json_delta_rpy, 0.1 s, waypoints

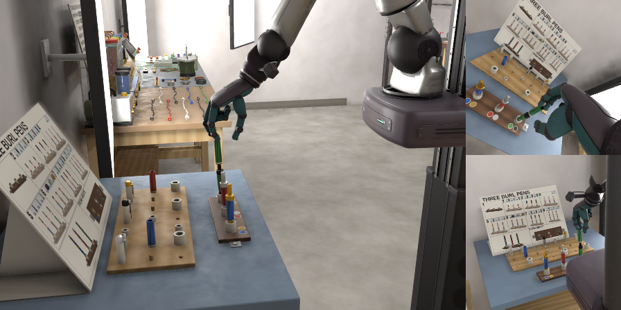R 489 -31 184, 2 -3 -100, 100 8 2, 28, tips 15 25 124, 24 69 125, 6 69 125, -10 40 66, -22 39 60. Base. Camera 542 1093 514, -6 -95 -32, -100 7 -1

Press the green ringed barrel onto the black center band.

{"arm": {"position": {"x": -1.1, "y": -0.8, "z": -7.1}, "rotation": {"roll": 0.0, "pitch": -0.1, "yaw": 0.0}, "grip": 0.30, "thumb": {"thumb_x": -0.8, "thumb_y": -0.1, "thumb_z": 0.0}, "index": {"index_x": 0.3, "index_y": 0.6, "index_z": -0.1}, "middle": {"middle_x": 0.0, "middle_y": -0.1, "middle_z": 0.0}, "ring": {"ring_x": 0.0, "ring_y": -0.1, "ring_z": 0.0}, "little": {"little_x": 0.2, "little_y": 0.2, "little_z": -0.9}}, "base": {"forward": 0.5, "left": 0.0, "turn_left": 0.0}}
